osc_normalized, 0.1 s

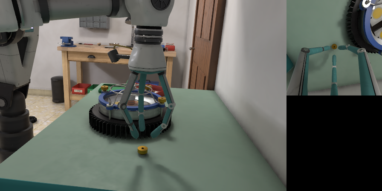R 591 -410 60, 0 1 -100, 73 69 1, 33, tips 0 -23 199, 20 11 199, -20 12 199. Base. Camera 612 -910 294, -5 96 -28, 100 7 4

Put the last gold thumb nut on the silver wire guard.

[0.000, 0.000, 0.000, 0.000, 0.000, 0.000, 0.62, 0.000, 0.000, 0.000, 0.000, 0.000, 0.000, 0.000, 0.000, 0.000, 0.000, 0.000, 0.000]
